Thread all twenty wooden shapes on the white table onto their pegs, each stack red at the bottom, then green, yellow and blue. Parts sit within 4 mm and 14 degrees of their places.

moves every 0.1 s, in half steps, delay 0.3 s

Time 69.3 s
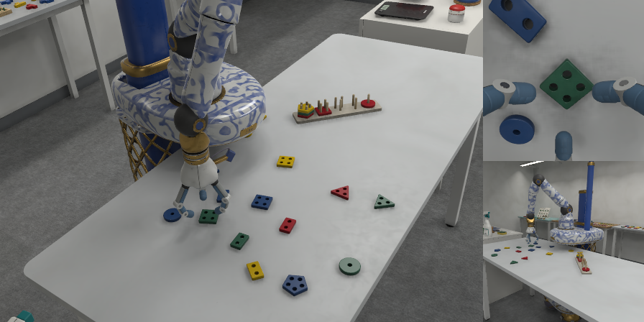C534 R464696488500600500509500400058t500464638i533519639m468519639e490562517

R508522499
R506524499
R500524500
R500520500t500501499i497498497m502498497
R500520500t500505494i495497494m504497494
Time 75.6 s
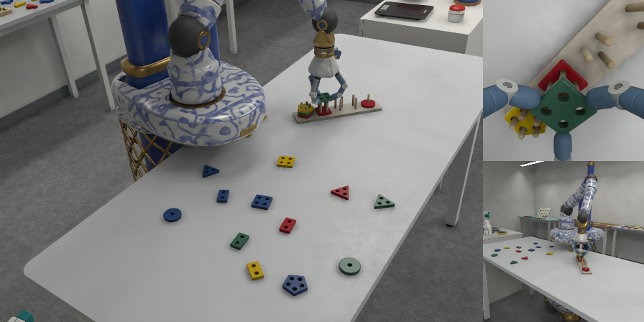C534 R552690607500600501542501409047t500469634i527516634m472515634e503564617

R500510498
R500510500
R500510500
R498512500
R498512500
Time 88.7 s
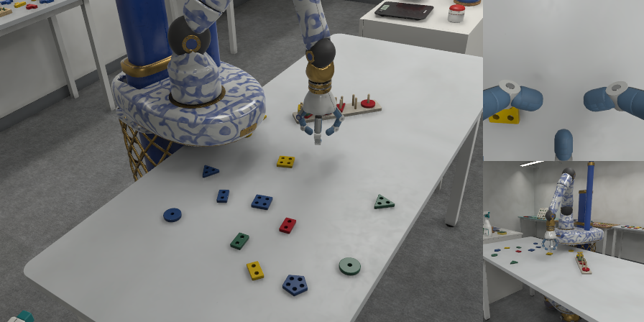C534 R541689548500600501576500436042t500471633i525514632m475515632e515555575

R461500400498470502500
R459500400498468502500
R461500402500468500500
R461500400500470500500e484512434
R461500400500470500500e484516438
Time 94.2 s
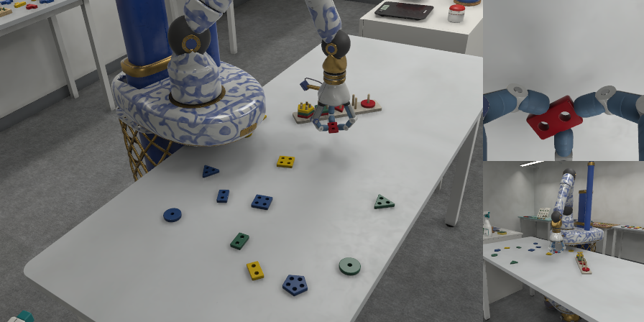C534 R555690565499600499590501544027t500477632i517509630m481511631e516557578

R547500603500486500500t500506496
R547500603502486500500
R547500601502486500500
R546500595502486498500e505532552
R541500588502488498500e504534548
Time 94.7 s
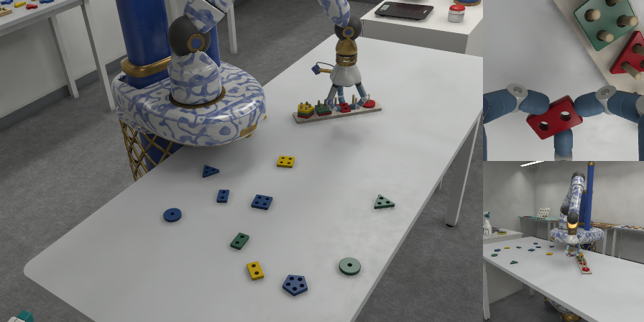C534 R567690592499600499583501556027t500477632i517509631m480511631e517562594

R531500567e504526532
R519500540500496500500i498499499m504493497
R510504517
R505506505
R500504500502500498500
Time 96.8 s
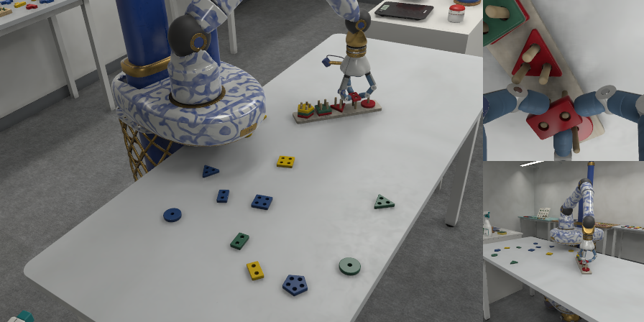C534 R578694614500600500576500565027t500477632i517509631m480511631e521574606

Rt500503498m502497499
Rt500499500i501500500m500500501
Ri501501500m499500500
Rt500498500i502501500m498501500
Rt500498500i502502500m498501499
Rt500498500i502501500
Ri502501500
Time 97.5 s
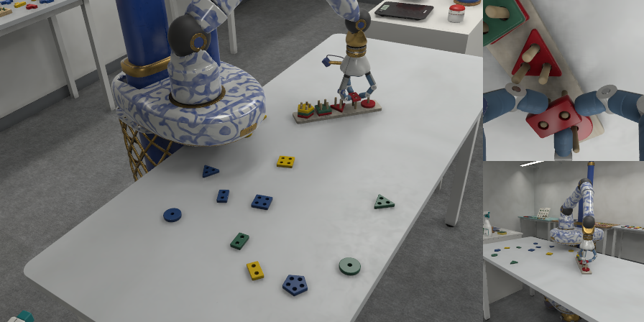C534 R578694614500600500576500565030t500476632i518510631m479512632e521574606

Ri502501501m500500501
R500488500t500498500i504503501m498501501
R500474500
R499472492500498500500
R497482478500494500500
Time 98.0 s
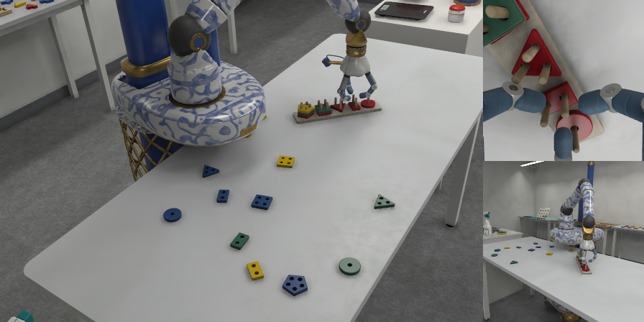C534 R578694614500600500576500565034t500474632i521511631m478513631e521574606

R498492452500488500500
R496498424500482500500
R496498404500478500500
R497498394500476500500
R496500390500476500500
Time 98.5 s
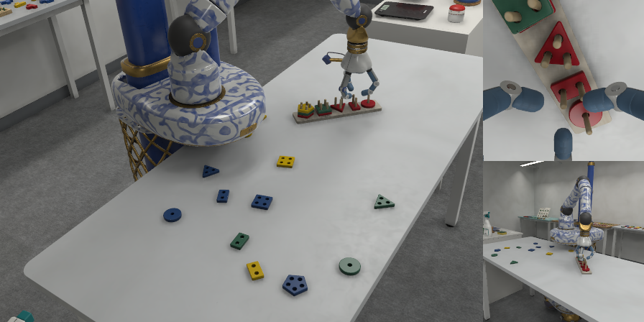C534 R577689607500600500572499570039t500472632i524514632m476514632e520570603

R496500390500476502500
R494500390498476502500e508494438
R496500390498476500500e506496439
R496498392500476500500e506498435
R496498390500476500500
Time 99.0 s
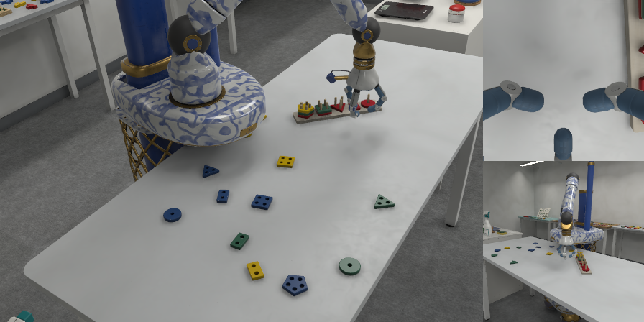C534 R577689579500600501555499584040t500472632i524514632m476514632e523566585

R496500390500476500500
R496500390500476498500
R496500390500478498500
R496500390498476500500
R496500390498476500500
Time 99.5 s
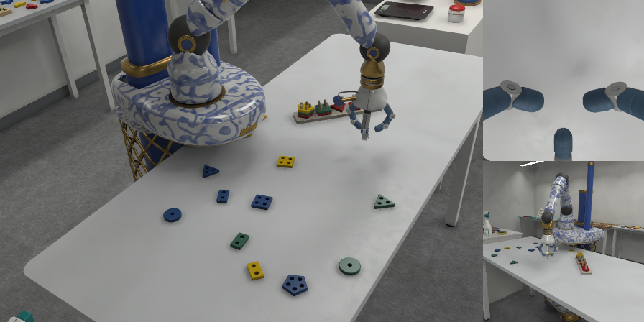C534 R576689549500600501535499594040t500472632i524514632m476514632e525566566

R496500392500476500500
R496500390500476500500e494524438
R496502390500476498500e495528442
R497514396498478498500e496536440
R496530402498478500500e498548436
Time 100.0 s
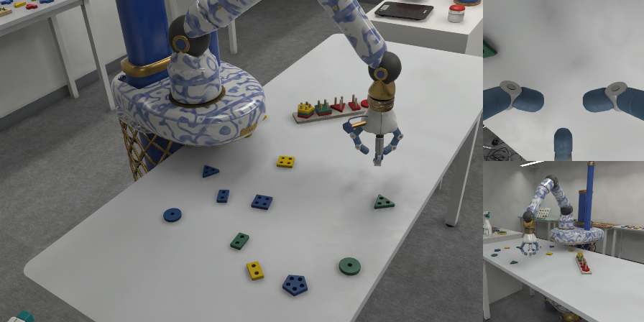C534 R575689520500600501513499599040t500472632i524514632m476514632e523569547

R496538424500482500500e501548447
R497536448500488498500
R501524474498494498500
hold
hold
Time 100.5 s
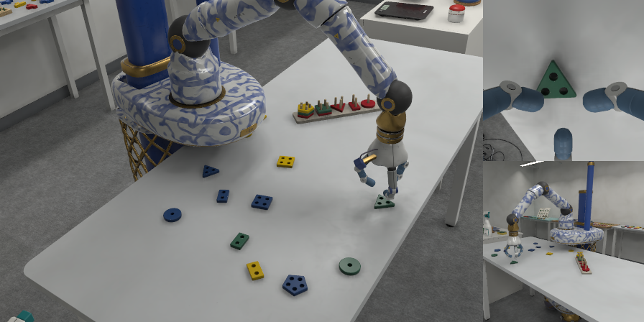C534 R574695495499600501494499600040t500472632i524514632m476513632e523580531

hold
hold
hold
R498508502
R499516504
R499524504
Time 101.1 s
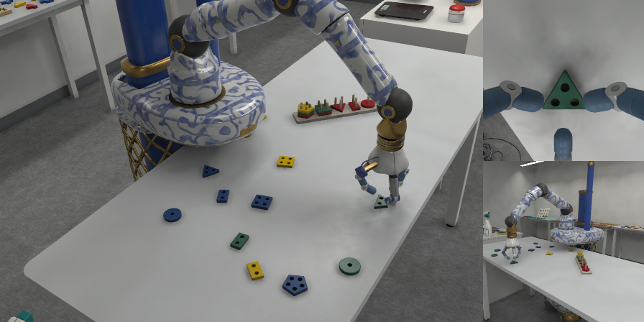C534 R575698493500600500493500600040t500472632i524514632m476514632e523583529

R500528502
R500526500
R500520500
R498512500
hold
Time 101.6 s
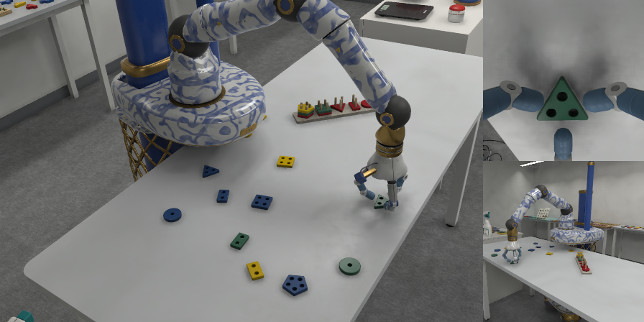C534 R574703494500600500493500600040t500472632i524514632m476514632e524586528

Rt500500501i500500501m500501501
Rt500504501i499499501m502499501
R500502500t500510501i494496501m507497501
Rt500511500i490494500m510494500
Rt500501498i496498498m504498498
Rt500502496i493496495m506496495
Rt500505495i491495493m509495493
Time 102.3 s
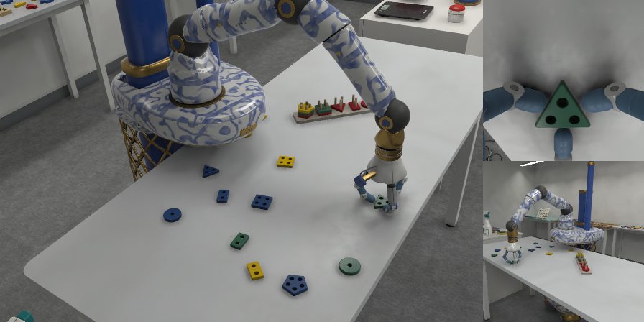C534 R574705494500600500493500600034t500476633i522513632m478513632e525588528

Rt500506497
Ri492496496m508496496
R500496500
R500482500
R498464502
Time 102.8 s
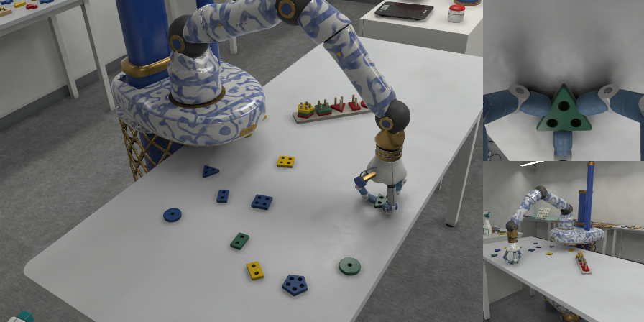C534 R574705494500600500493500600027t500479631i519510631m481510631e525588528

R498440514500502500500
R498426531500508500500
R497440557500516500500
R496468581502520502500
R494486597502522502500
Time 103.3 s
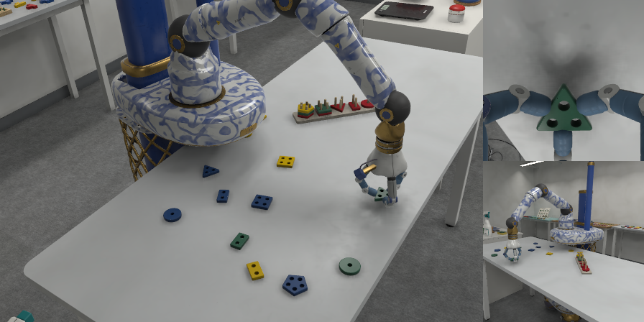C534 R574698495500600500493500600027t500479631i519511631m481510631e523582530

R493496606500524502500e507466570
R493498608500524500500e507472574
R493500608500524500500
R493500606500524502500
R493498606500524502500
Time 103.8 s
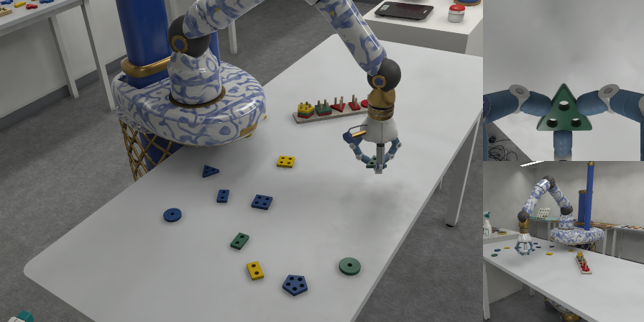C534 R573689516500600500511500599027t500479631i519511631m481510631e522569544

R493498608500524500500
R493500608502524500500
R493500608502524502500
R493500606500524502500
R493500606500524500500
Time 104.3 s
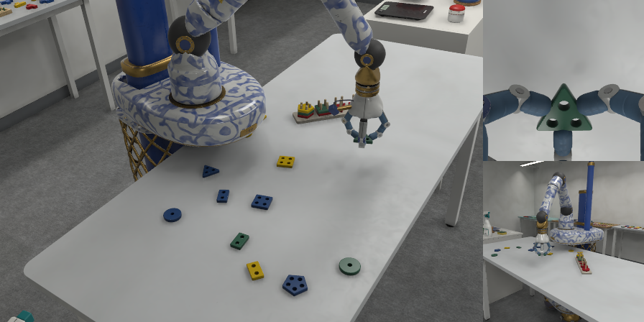C534 R571689545500600499533501594027t500479631i519511631m481510631e522564562

R493500606500524500500e491498574
R493500606500524500500e489500574
R493500608502524500500e487502570
R493500606502524500500
R495500603500524500500i493495496
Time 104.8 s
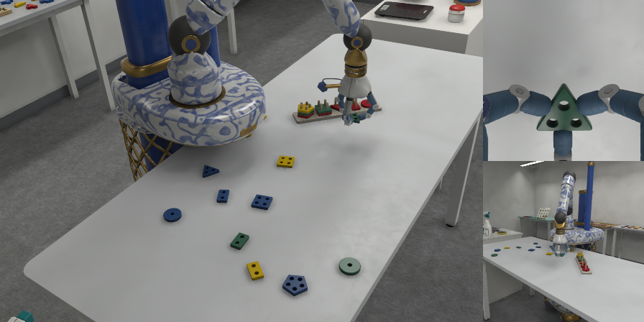C534 R569689573500600499554500584027t500479631i519511631m481510631e521562581

R496500599500522500500
R495498589502522500500
R496498567502518500500
R497500541500512500500
R498504518
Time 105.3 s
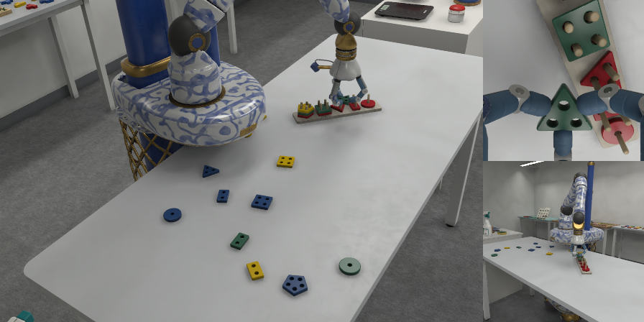C534 R567690601500600499571500571027t500479631i519510631m481510631e516564599

R499506506
R500504500
hold
R500500498
hold
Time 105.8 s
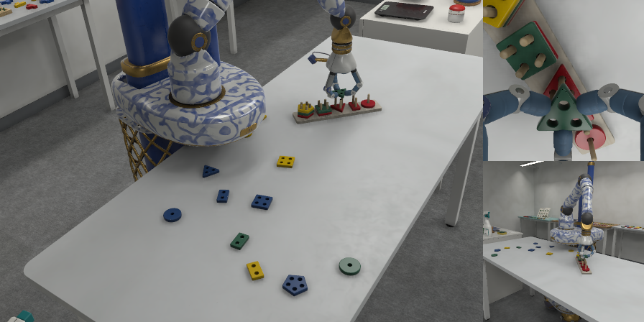C534 R566690612500600500577500564027t500479631i520510631m481510631e514565606

hold
R500504498500502500500
R498508496500504500500
R498510496
R498510498
R500510500
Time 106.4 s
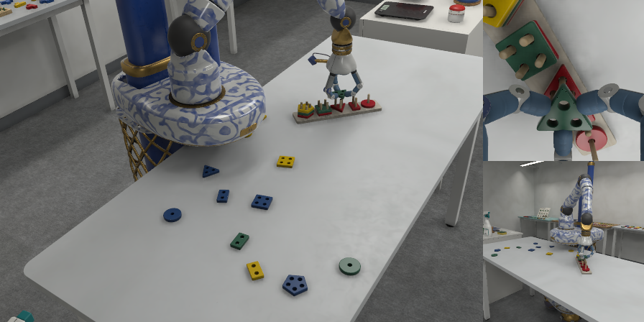C534 R566691611500600500578500563027t500479631i520510631m481510631e515566605

R500510500
R500508500
hold
hold
hold
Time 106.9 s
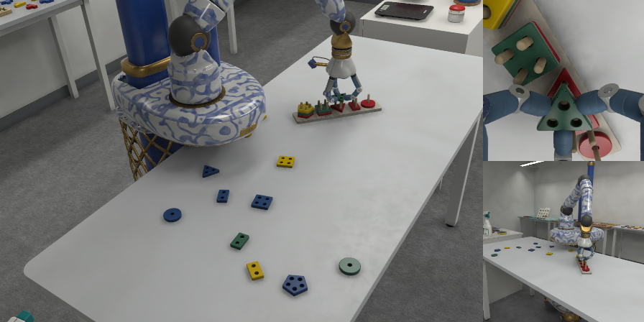C534 R566694611500600500578500562027t500479631i520510631m481510631e516567606

Rt500502499i496498498m504498498
Rt500501500i499500500m501500500
Rt500499500i501500500m499500500
Rt500498500i501501500m499501500
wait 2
R500492500t500496500i503502500m497502500
R500476500
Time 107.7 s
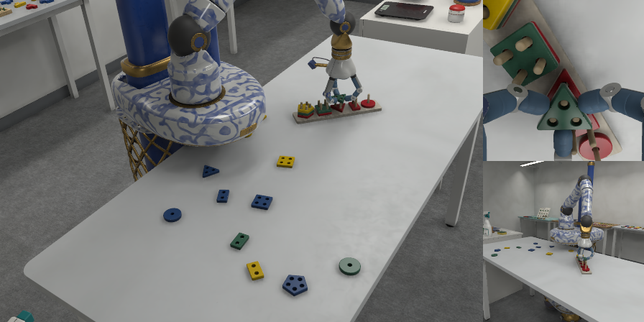C534 R566694611500600500578500562031t500477631i521511631m480511631e516567606

R495472493500502500500
R487480479t500498501m498501501
R476490457500504500500t500498501i501501501m498501501
R461496432500508500500i501501501
R449498414500512500500e491472461
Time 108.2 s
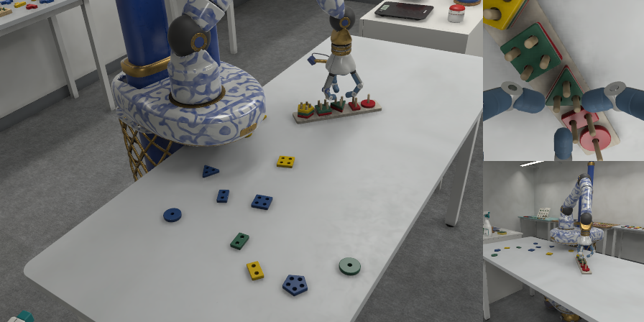C534 R565690610500600500579500562038t500473631i524513632m477513631e515565605

R444500404500512500500
R443500402498514500500
R443500400498514502500i500501500
R443498400500514502500
R443498400500514502500
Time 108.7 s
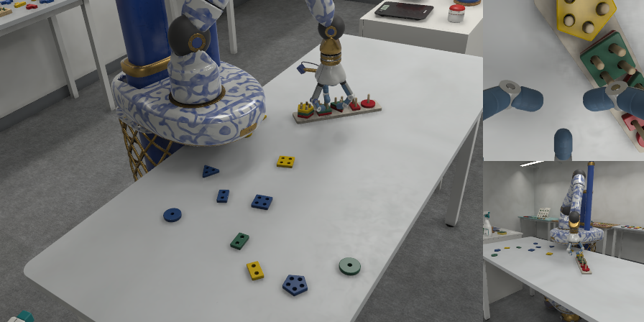C534 R554689590501600500584499555041t500471632i525514632m475514632e512558595

R441500401498516500500
R443500402498514500500
R443498402500514500500
R443500402500514502500e486494433
R443500402498514502500e484496438
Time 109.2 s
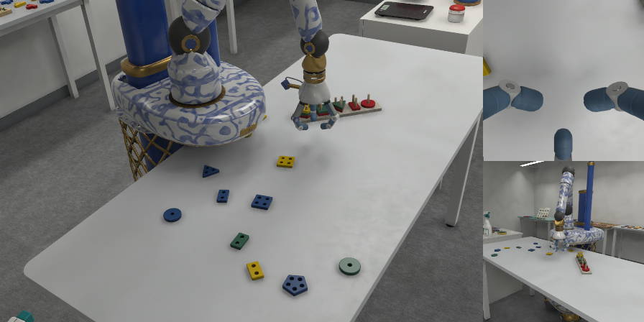C534 R541689565501600500590499544041t500471632i525515632m475514632e511552576

R443500402498514502500e482498434
R443500402500516500500e479498430
R445500402500516500500e475502433
R445500402498514500500
R443500402498514502500
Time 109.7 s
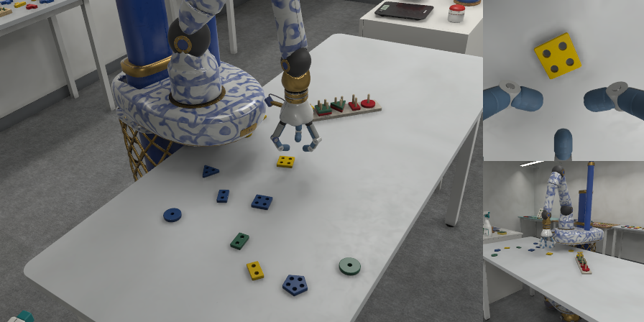C534 R524689536500600500595500531041t500471632i525515632m475514632e506550557

R443500402498514502500
R445500402498514500500
R443500400500516500500
R443500400500516500500
R445500402498514500500
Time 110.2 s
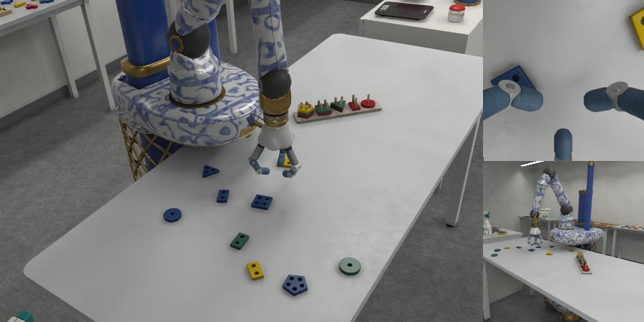C534 R510689510500600500598500518041t500471632i525515632m475514632e498551539

R445500402498514500500e482522454
R446510404498514500500
R448528408500512500500
R456538425500508500500
R471538447498506500500
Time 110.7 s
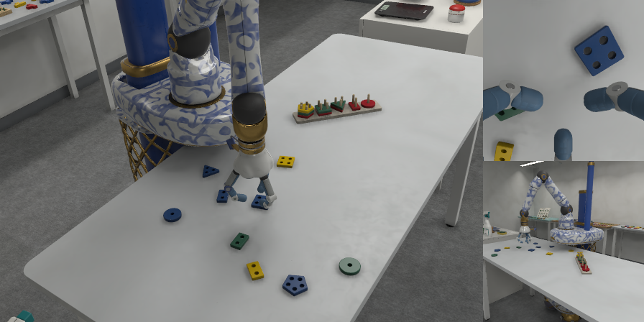C534 R495689483500600500600500504041t500471632i525515632m475514632e491555524

R484528472
hold
R500502498
hold
hold
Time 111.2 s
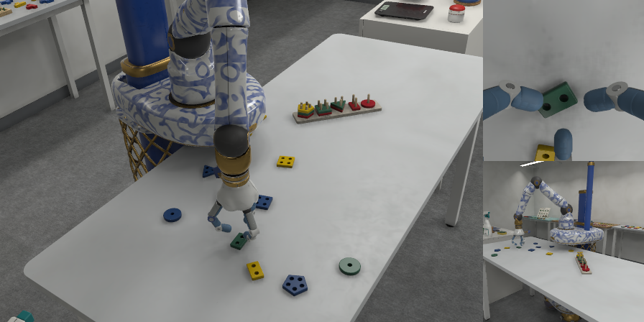C534 R487698468500600500600500499041t500471632i525515632m475514632e487566511

R500508500
R502516498
R502524498
R500526498
R500526500
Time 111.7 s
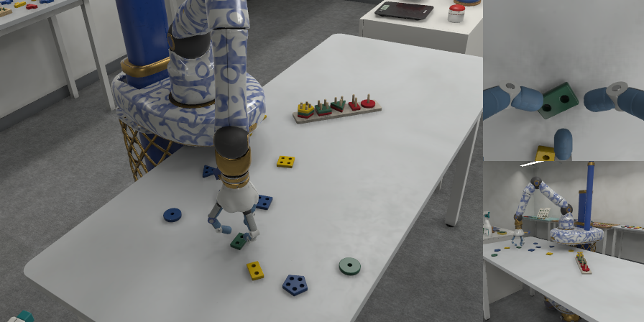C534 R487699468500600500600500499041t500471632i525515632m475514632e487566510

R500522500
hold
hold
R500502500t500503501i498499501m502499501
Rt500509501i493496501m507496501
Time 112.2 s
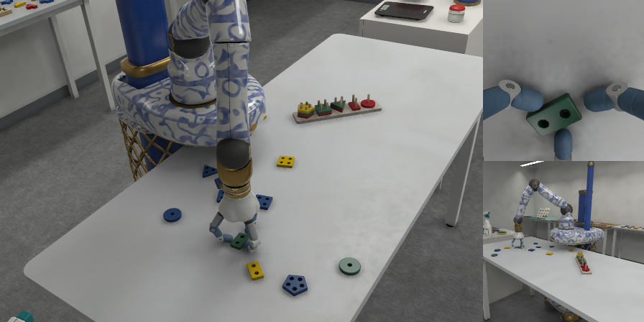C534 R487705468500600500600500499041t500471632i525514632m475514632e487571507

Rt500502500i499499500m502499500
Rt500504498i494496497m506497497
Rt500506496i492495494m509495494
Ri491494495m509494495
Rt500507497m509493495
Ri495497498m506495497
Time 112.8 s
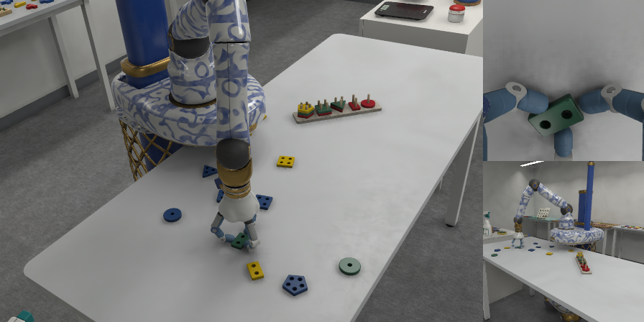C534 R487705468500600500600500499032t500476632i521512632m479512632e487571507

R500496500t500508497i494498498m506494497
R500482500
R502462502t500506497i496498498m505494498
R510438513t500504497i498499499m503495498
R520426532500496500500m504494498
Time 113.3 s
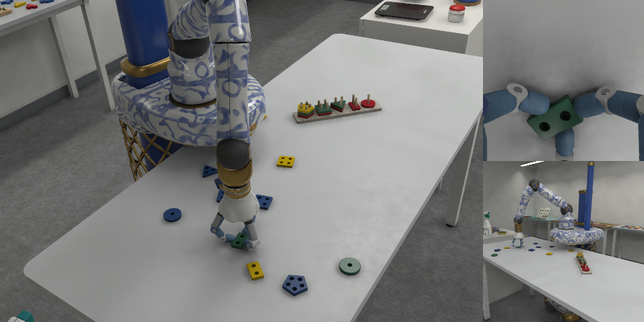C534 R487705468500600500600500499027t500477632i517509630m482512630e487571507

R533444556500494500500t500505496e520450562
R546470575502492502500t500506496i496498498m506494496
R555490588502490502500t500507496i495497497m507493495
R560498593500486500500i497498498m506493496
R560500595500486500500t500505497i499499499m504494498
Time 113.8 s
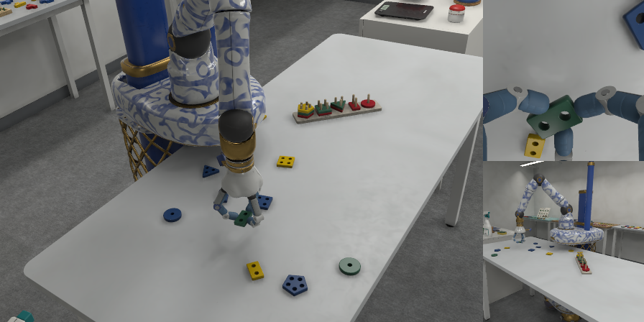C534 R491691475501600499600499501027t500477632i517510630m481511632e488559518

R560500595502486500500
R560500595502486500500
R558498593502486500500m504494497
R558498595502486500500
R560500595500486500500
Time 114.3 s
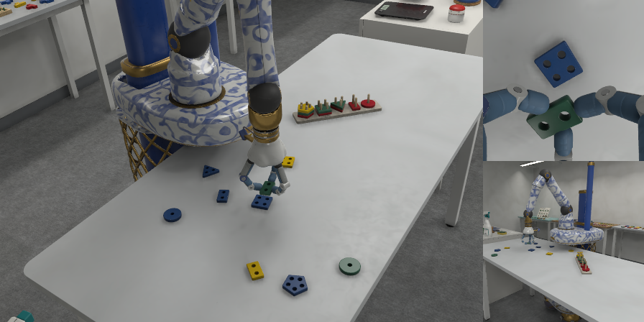C534 R505690496500600499599500511027t500477632i517510630m481511632e496553532

R560500593500486500500
R560500593502486500500
R558500593502486500500e529502569
R560500593500486500500e527504573
R560500593500486498500e523504572
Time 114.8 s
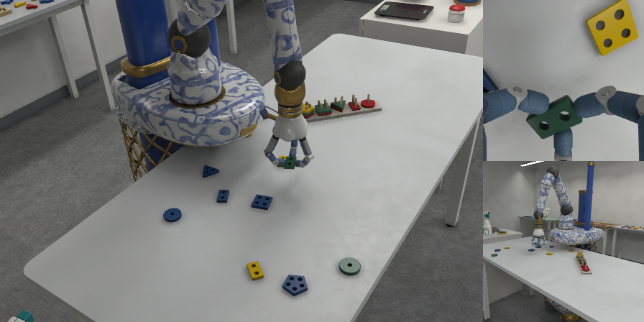C534 R522690525500600499597501525027t500477632i517510630m480511632e504551548

R560500593502486498500
R560500595502486500500
R560498593502486500500t500506496i498498499m504493497
R560500593502486500500t500507496
R560500593500486498500
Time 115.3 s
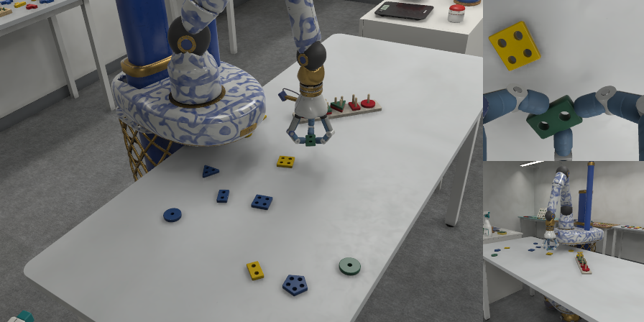C534 R538690550500600499593500537027t500477632i517510630m480511632e511552567

R560500595500486498500
R560500595502486500500t500506497i499499500
R560500593502486500500t500507496i499499499e509528557
R562500593502486500500i498498499m505493497e509530559
R560500595500486498500e511532553
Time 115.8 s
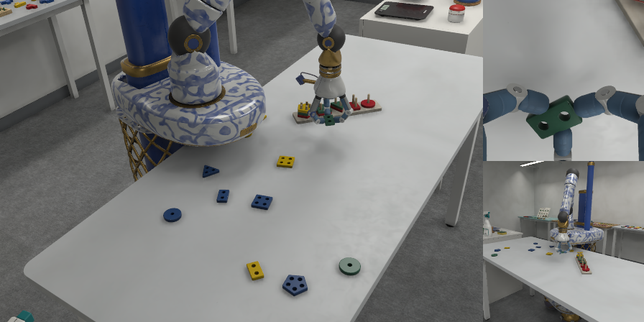C534 R554690576500600499587500549027t500477632i517509630m480511632e514557585

R560500593500486498500t500508495i497498498m506492496e512534547
R557500588502488498500i497497498e511538541
R552500580502490500500i498498499m505493497
R540500559i497498499m506492496
R525500539502496498500i497497498
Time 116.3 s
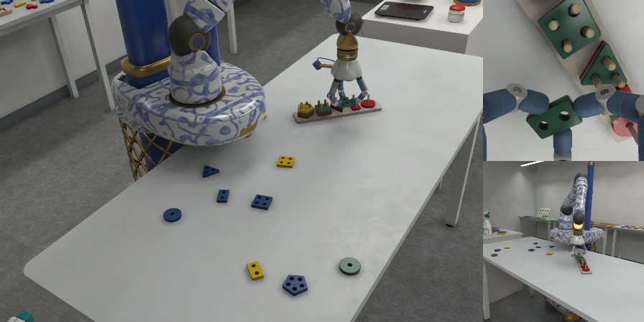C534 R570690601499600499580501560027t500477632i517509630m480510632e517565600

R510504517t500506496i500499500m504494497
R502506504
hold
R500502500t500507496
R500500500
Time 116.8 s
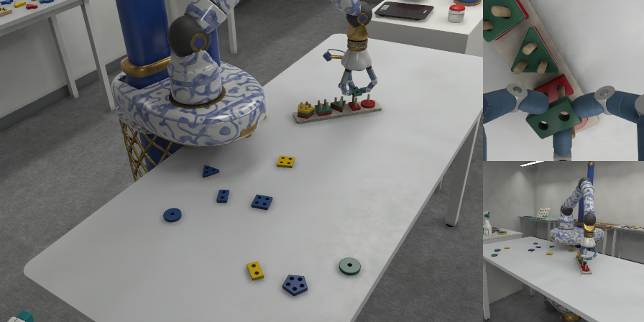C534 R578690615500600500577500564027t500477632i516509630m480510632e520572606

hold
hold
R498502496500502500500
R497506494500504500500
R497508494
R500510498
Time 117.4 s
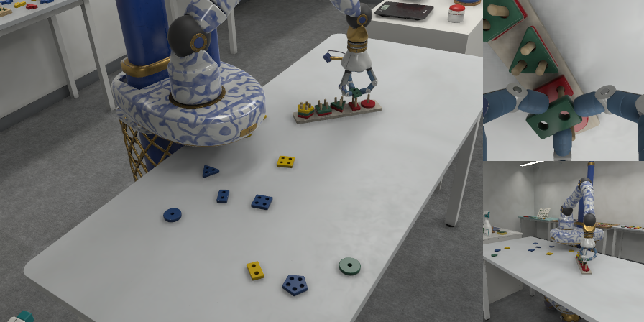C534 R578691615500600500577500564027t500477632i517509631m480510631e520572606

R500512500
R500510500
R500506500
hold
hold
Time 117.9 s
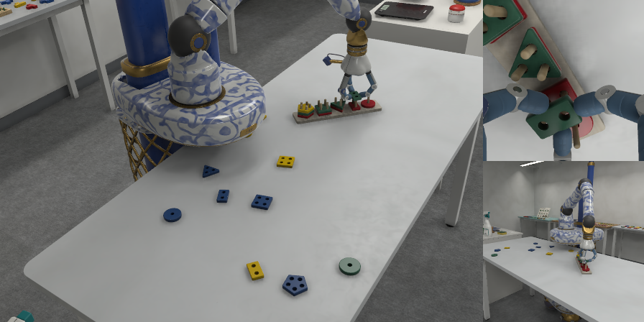C534 R578694614500600500578500563027t500477632i517509631m480510631e521574606

hold
Rt500504498m502497499
Rt500499500i499500500m501500500
Ri501501500m499500500
Rt500498500i502501500m499500500
Rt500498500i503501500m498501500
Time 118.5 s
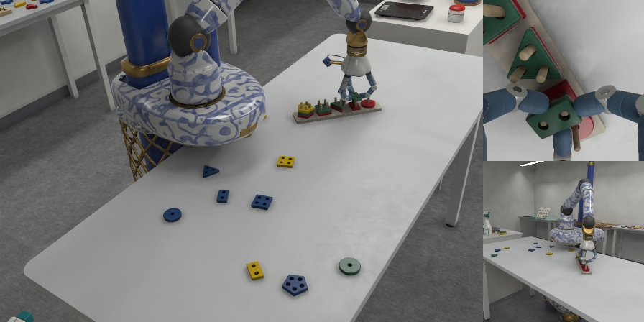C534 R578694614500600500578500563028t500476632i517509631m480511632e521574606

Rt500498500m498501500
Ri502501500
Ri502502501
R498490500t500496500i506504501m496503500
R498476500t500492503i509506504m493505503
